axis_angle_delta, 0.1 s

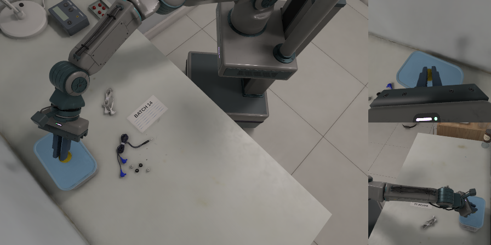R 665 592 105, 23 69 -69, 95 -32 0, 10. Camera 385 725 799, -9 -33 -94, -100 -1 9

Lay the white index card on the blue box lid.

position: -1.6 -1.1 0.8; rotation: -0.15 0.09 -0.98 1.5; gripper: 2.8
